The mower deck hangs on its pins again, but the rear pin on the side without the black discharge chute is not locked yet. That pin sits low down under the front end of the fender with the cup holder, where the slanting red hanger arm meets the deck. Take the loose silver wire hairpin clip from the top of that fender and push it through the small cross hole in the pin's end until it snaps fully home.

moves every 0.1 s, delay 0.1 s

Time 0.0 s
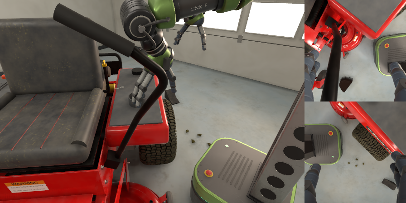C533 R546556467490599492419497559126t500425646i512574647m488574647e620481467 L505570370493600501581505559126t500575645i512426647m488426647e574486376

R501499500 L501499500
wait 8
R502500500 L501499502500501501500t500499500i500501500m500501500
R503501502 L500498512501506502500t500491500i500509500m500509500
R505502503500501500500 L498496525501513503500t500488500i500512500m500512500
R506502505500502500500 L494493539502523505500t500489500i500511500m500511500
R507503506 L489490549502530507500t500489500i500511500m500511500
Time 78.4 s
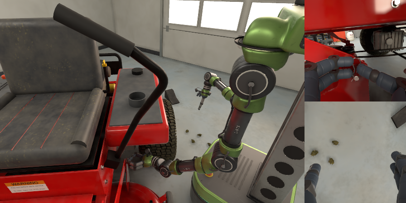C533 R598704566478593531514471595126t500425646i512574647m488574647e642648484 L463709417400495493492519598005t500511628i512489631m488489631e578651377

L500497500
hold
hold
L500499500500500500500
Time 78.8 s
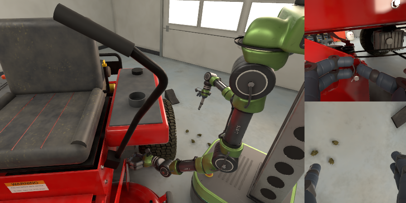C533 R598704566478593531514471595126t500425646i512574647m488574647e642648484 L463709417400495493492519598005t500511628i512489631m488489631e579651377

hold
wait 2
Lt500480484i500517489m500517489
Lt500491494i500508496m500508496
Lt500501500i500499500m500499500
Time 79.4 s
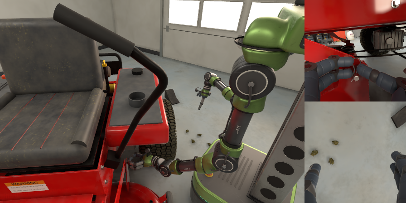C533 R598704566478593531514471595126t500425646i512574647m488574647e642648484 L463709417400495493492519598005t500511628i512489631m488489631e579651377

Lt500502500i500498500m500498500
Lt500504500i500496500m500496500
Lt500507500i500493500m500493500
Lt500506501
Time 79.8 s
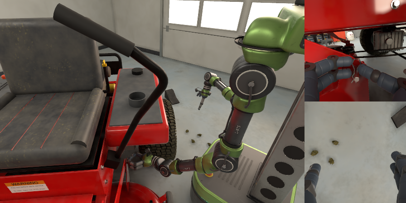C533 R598704566478593531514471595126t500425646i512574647m488574647e642648484 L463709417400495493492519598010t500514628i512487631m488486631e579651377

hold
Lt500502501
hold
L501500499t500501500
L504499500
L509498500501499500500
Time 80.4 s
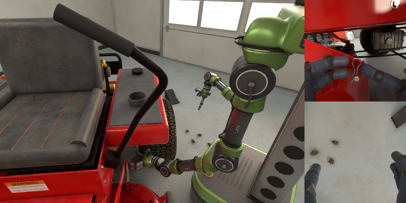C533 R598704566478593531514471595126t500425646i512574647m488574647e642648484 L463709417400495493492519598020t500519629i512482631m488482631e579651377

L517498497501497499500
L526498491502495497500
L535498485503492494500
L540498480504491491500
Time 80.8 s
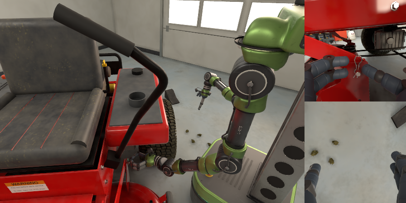C533 R598704566478593531514471595126t500425646i512574647m488574647e642648484 L468709416401496490489518598021t500520629i512482631m488482631e584651374

L543500480505492487500
L542501482506493485500
L538501487506496485500
L533501491506498487500
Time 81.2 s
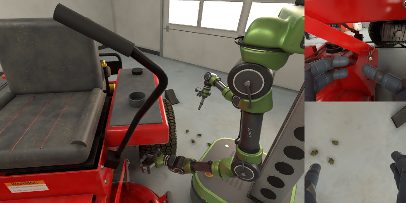C533 R598704566478593531514471595126t500425646i512574647m488574647e642648484 L483709410403511480482515597021t500520629i512482631m488482631e597648364

L527500495505500489500
L520500498505501492500
L512499500503501495500
hold
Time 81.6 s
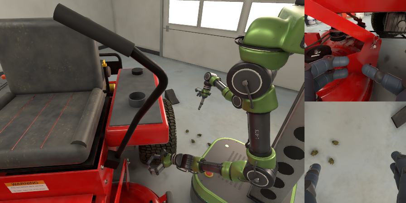C533 R598704566478593531514471595126t500425646i512574647m488574647e642648484 L493709408405526480483511598021t500520629i512482631m488482631e604645356

hold
hold
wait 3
L500500499
hold
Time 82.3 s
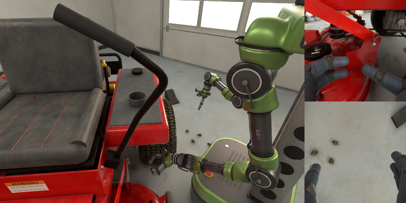C533 R598704566478593531514471595126t500425646i512574647m488574647e642648484 L494709408406528481483510598021t500520629i512482631m488482631e605645355

hold
L500500499
hold
hold
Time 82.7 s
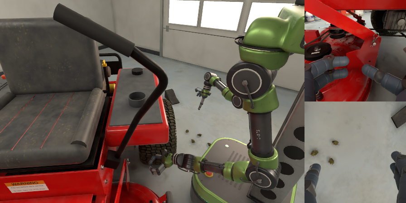C533 R598704566478593531514471595126t500425646i512574647m488574647e642648484 L494709408406528481483510598021t500520629i512482631m488482631e605645355

hold
hold
hold
hold
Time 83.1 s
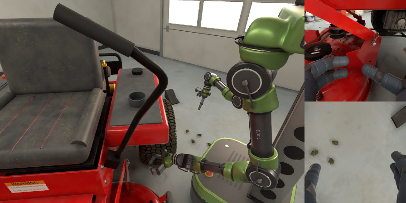C533 R598704566478593531514471595126t500425646i512574647m488574647e642648484 L494709407406528481483510598021t500520629i512482631m488482631e605645355

hold
hold
hold
hold
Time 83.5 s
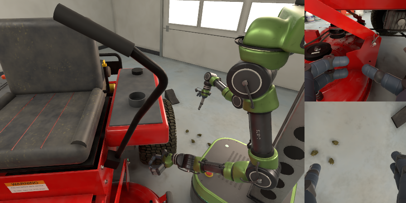C533 R598704566478593531514471595126t500425646i512574647m488574647e642648484 L494709407406528481483510598021t500520629i512482631m488482631e605645355

done
